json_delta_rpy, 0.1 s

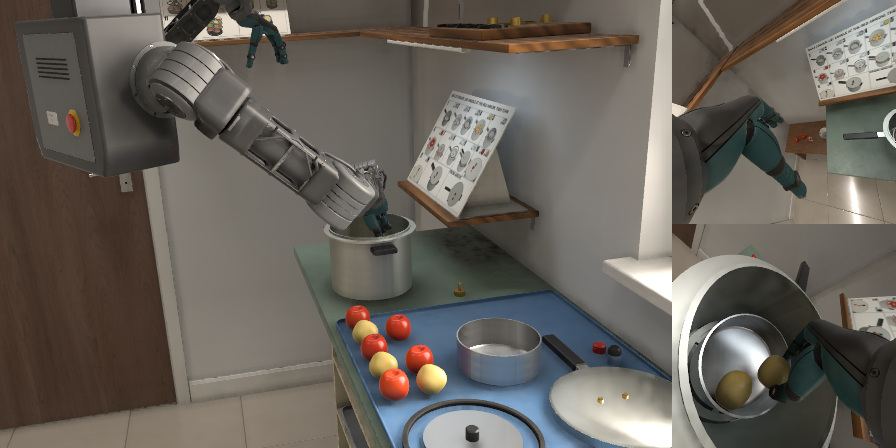R 612 -117 112, 17 -26 -95, 64 76 -9, 30, tips 16 15 124, 15 74 125, 6 45 63, -10 43 55. L 579 264 562, 0 0 -100, -100 0 0, 96, tips 15 12 123, 21 -106 124, 4 -106 125, -13 -107 122. Base. Camera -531 -1239 687, 63 71 -31, 74 -67 -6

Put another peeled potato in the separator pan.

{"right": {"position": {"x": 4.4, "y": -3.7, "z": -8.4}, "grip": 0.15}}
